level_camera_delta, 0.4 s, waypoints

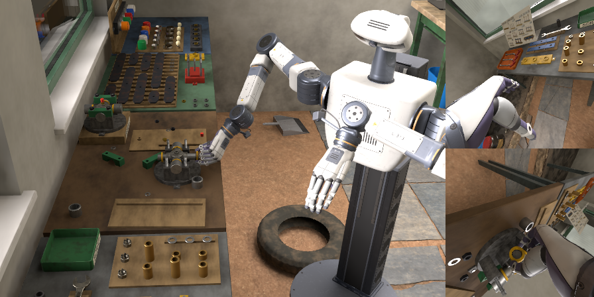R -85 1011 1584, -88 42 21, 4 50 -87, 20, tips 15 22 124, 15 69 125, 7 45 63, -10 42 56, -22 42 51. L 265 783 1042, 0 100 0, 66 0 75, 96, tips 15 12 123, 21 -106 124, 4 -106 125, -13 -107 122, -28 -104 102. Base. Camera 1085, 0 52 85, 100 -1 0

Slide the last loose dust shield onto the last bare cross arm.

R495501499500500500485t501512498i501488497m500499500r500499501l501500500 B500500500
